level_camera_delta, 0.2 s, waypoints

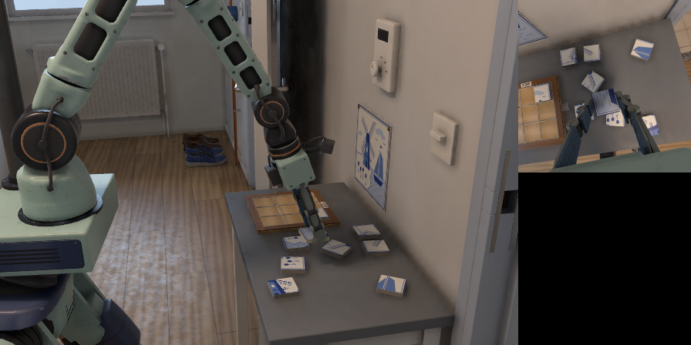R 104 540 1024, 32 94 9, 23 1 -97, 51. Base. Camera 631, -1 38 93, 100 2 0

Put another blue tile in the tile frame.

R480500540501464500491 B500500500
